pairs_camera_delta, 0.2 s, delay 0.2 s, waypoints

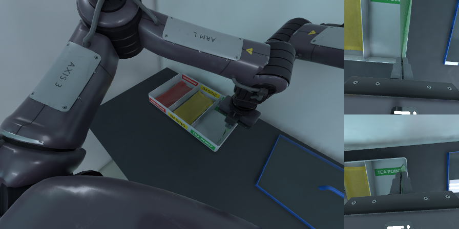R 366 -82 582, 16 45 88, 73 55 -42, 3. L 220 40 490, 12 50 86, 72 55 -42, 3. Base. Camera 1410, 0 -61 -79

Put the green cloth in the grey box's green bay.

R: position x=-35 y=+24 z=+87 rotation rx=+3.9 ry=-3.0 rz=+2.8 grip=-3 | L: position x=-35 y=+24 z=+86 rotation rx=+4.0 ry=-2.8 rz=+2.0 grip=-3 | base forward=+0 left=+0 turn_left=+0.0
